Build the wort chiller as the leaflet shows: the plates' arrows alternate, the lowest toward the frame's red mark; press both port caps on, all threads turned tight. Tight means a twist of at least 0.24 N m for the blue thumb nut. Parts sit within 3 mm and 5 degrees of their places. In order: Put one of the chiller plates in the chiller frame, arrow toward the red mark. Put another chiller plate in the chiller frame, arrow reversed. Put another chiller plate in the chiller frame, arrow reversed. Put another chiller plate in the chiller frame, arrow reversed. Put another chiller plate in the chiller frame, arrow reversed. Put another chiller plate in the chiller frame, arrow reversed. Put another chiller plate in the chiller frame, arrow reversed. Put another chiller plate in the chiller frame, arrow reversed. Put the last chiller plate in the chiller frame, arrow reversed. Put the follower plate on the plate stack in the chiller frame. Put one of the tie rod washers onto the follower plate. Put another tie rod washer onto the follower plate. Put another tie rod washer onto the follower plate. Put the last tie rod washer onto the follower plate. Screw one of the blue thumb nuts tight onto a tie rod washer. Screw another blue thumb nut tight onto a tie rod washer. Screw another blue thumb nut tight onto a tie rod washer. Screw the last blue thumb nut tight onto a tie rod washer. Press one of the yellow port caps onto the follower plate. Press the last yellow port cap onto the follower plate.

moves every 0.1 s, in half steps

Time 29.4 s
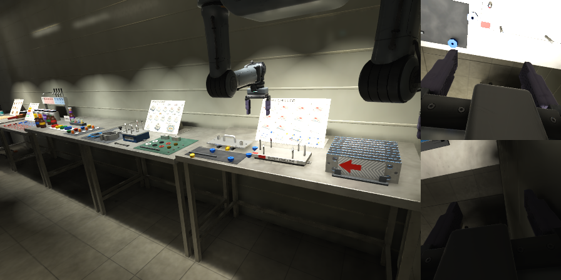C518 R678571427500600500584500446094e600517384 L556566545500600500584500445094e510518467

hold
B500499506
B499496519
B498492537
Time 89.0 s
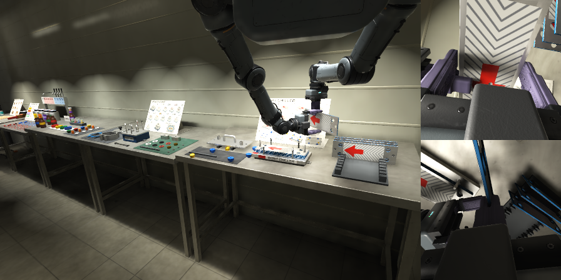C518 R631574554500600501598500522003e626515463 L635580543597499523501600501094e539515488

L500502500500500500487
L500500500
hold
hold
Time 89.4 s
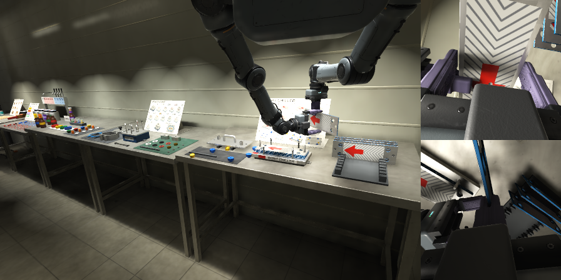C518 R631574553500600501598500522003e626515463 L635580544597499523501600501094e539514488

hold
hold
hold
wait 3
L500502500
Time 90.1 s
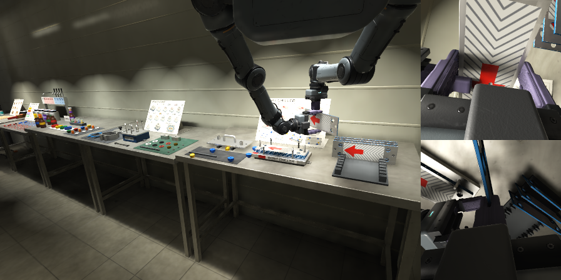C518 R631574553500600501598500522003e626515463 L635580543597499523501600501089e539514488

hold
hold
L498500500
hold
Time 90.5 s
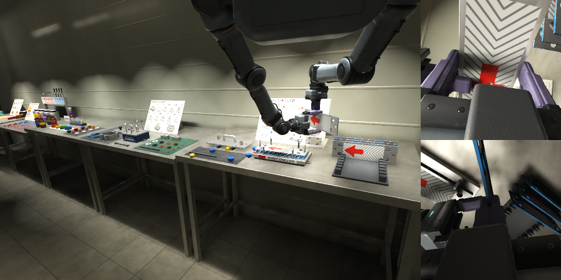C518 R631574553500600501598500522003e626515463 L635580543597499523501600501089e539514488

R500498500500500500511
hold
hold
hold
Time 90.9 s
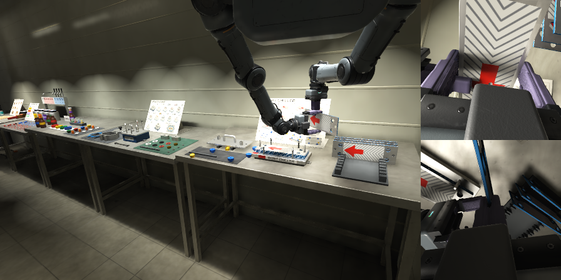C518 R631574553500600501598500522011e626515463 L635580543597499523500600501089e539514488

L500500500
hold
R500498500
R500482500
R500464500
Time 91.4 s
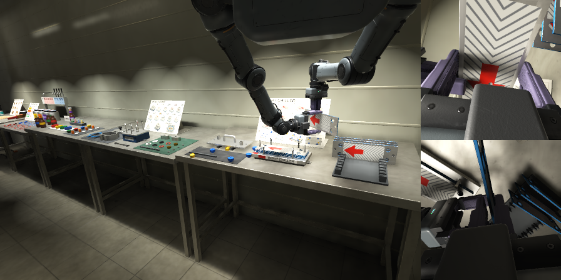C518 R631571553500600501598500522014e626515463 L635580543597499523501600500089e539514488

R500460500 L498500500e485510496
R502468498 L494504499498500504500
R507488491498494500500 L478510498496500515500
R517506486498490500500 L460512502495500525500
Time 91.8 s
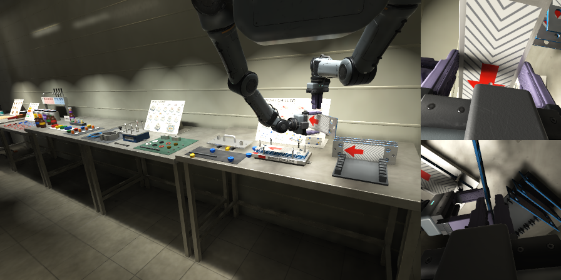C518 R633566552500600500597500525014e627516462 L632581543597507523493600498089e531520486

R525520475500484500500 L440518503494500533500
R538530464500474500500 L424524502491500543500
R551538454500468500500 L410528502488500554500
R562544445500462500500 L396530502487504562500
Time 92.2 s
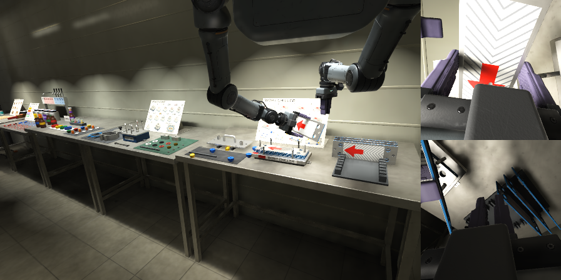C518 R640572545500600500591500541014e630521455 L617587544590538521463593492089e510529476

R573552435500454500500 L385534499486510570500
R579558431500452500500 L391534496488526576500
R579558431500452500500 L409528494495546577500
R570556440500458500500 L435518497502564574500
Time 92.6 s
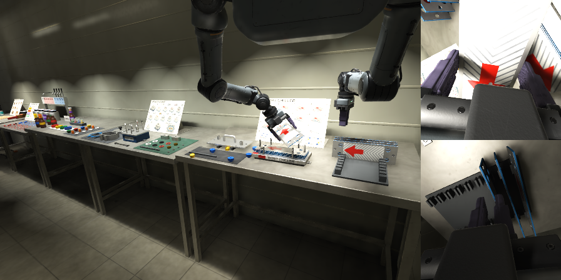C518 R659585529500600500568500573014e634527443 L591595542553585500415553503089e501523488

R559556449500466498500 L459510496508574570500
R540554463500474498500 L476502501517580562500
R526550477500484500500 L482500504524586554500
R511536489 L489498505525590540500e571458522
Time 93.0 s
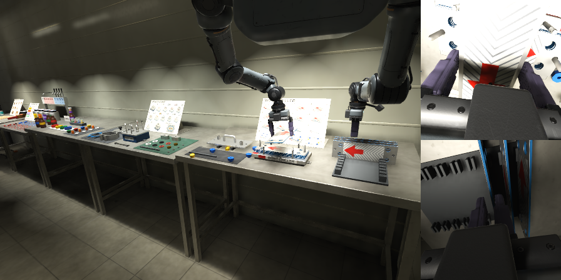C518 R667597522500600500555500583014e638529438 L586596542508600495422510561089e520507504

R504518496500498500500 L494498505519594522500
R500506500 L498498502509596509500
L500498504504594504500
L500500502502594500500
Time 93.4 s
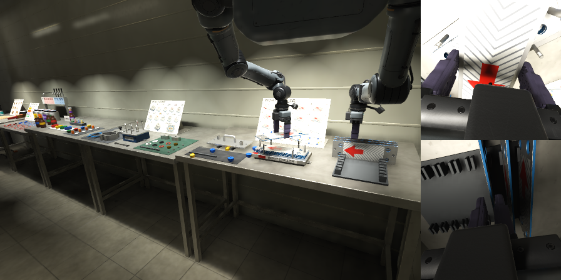C518 R667598522500600500555500584014e638529437 L585596543500600500482500598089e525502507

L500506500500594498500
L500516500500588500500
L502530500500580500500
L502532500500558500500
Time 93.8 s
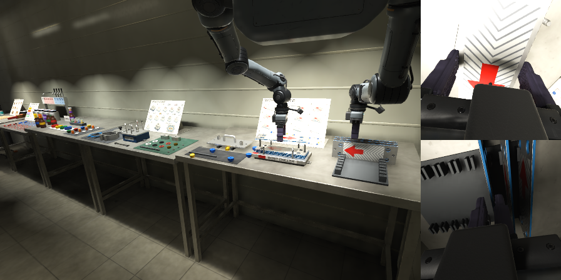C518 R667598522500600500555500584014e638529437 L585601543500600500544500590089e528499509

L500524500500534500500e520490500
L500512500500516500500
L500502502500506500500
hold
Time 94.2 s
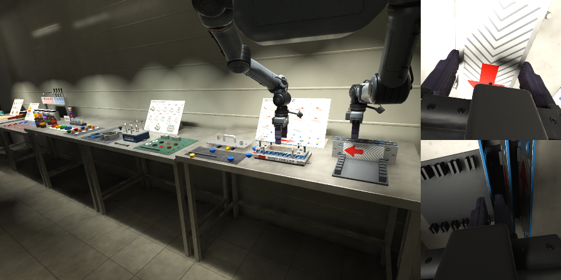C518 R667598522500600500555500584014e638529437 L585603543500600500554500584089e531498509

hold
R500504502 L502502500
R502508502 L500508502500500498500
R502520500 L500520500e516498496
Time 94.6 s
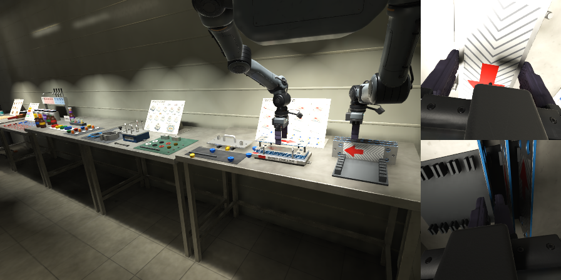C518 R667599522500600500555500584014e639529438 L585604543501600500554500584089e531498508

R500530500e498498504 L500532500e531498488
R500536500 L502540500e544504477
R500536500500500500486 L500540500500500500510e551508468
R502528500 L500528500
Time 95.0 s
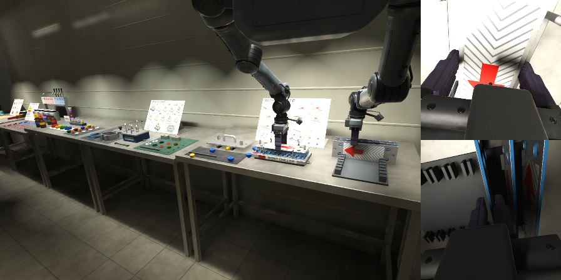C518 R667607522500600500555500584014e639528439 L585613543501600500554500584089e540499504

R500518500 L500516500
R498510500 L500506500
hold
L500500502
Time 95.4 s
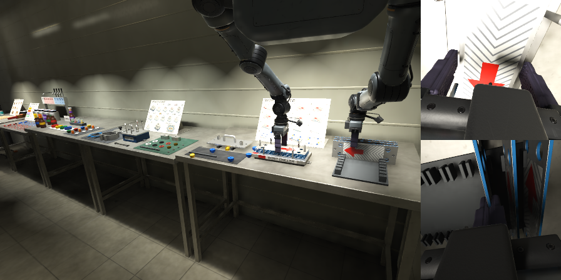C518 R667609522500600500555500584003e639528440 L585614543501600500554500584094e544499501

hold
hold
hold
R500488500 L500490500
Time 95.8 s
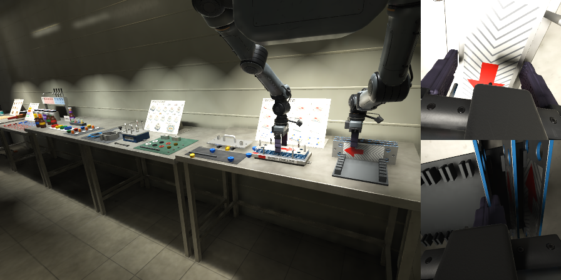C518 R667609522500600500555500584003e639528440 L586614543501600500554500584094e545499500

R500474500 L500474500500498500500
R498452502 L500454502500492500500
R498432502 L506438499500482500500
R500416502 L514440500500462500500
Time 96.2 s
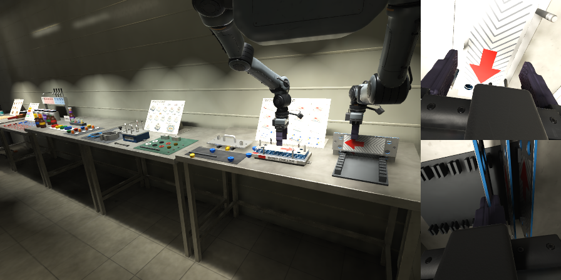C518 R667599522500600500555500584003e638529438 L586605543501600500548499588094e533496509

R498412504 L522452500500440500500
R487422513498508500500 L528468497498424500500
R473436525500518500500 L530482497498414500500
R451456546500530500500 L530488497500410500500
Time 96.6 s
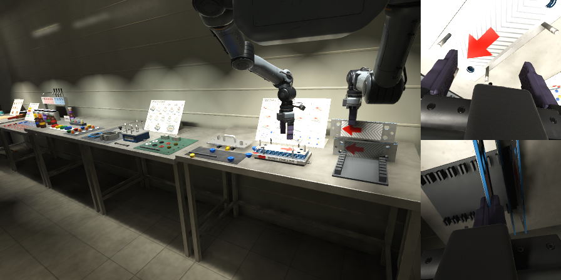C518 R663581526500600500563500578003e635529439 L593597542501600500487500599094e534495509

R434472560500542500500 L530488497500408500500
R423478571500548500500 L530488499496408498500
R421482571500550498500 L534490496491410493500
R421484571500550498500 L538490494484412482500
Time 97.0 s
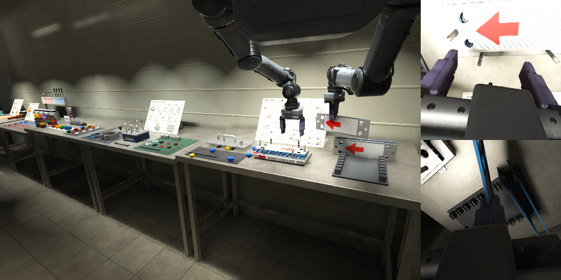C518 R646577541501600500587500550003e632524450 L600594541506600497427506568094e540495506

R425486567500546500500 L538490494477416470500
R436486557502538502500 L538488496477420456500
R453488544500530500500 L542486497480424444500
R469494526500520500500 L540484502487428435500
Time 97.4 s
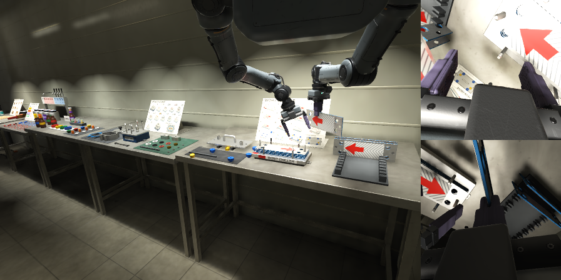C518 R633574552500600500597500525003e627516461 L609592541543590495411544512094e524506504

R482496516500510500500 L545480507496434430500
R492498505500504500500 L545476505502450427500e415582409
L543474503510466426500
L541470504514482424500
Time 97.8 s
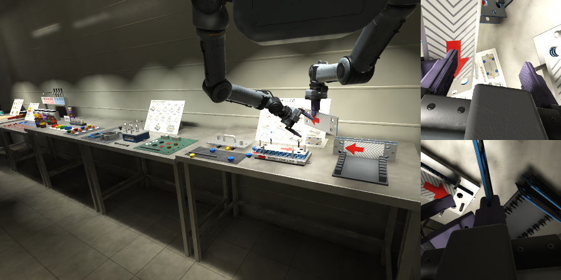C518 R631574553500600500598500522003e626515463 L618586542582555517446583488094e506523487

R502500500 L540470500518494426500
L536470500519498432500
L532474496515500440500
L520482498511500456500
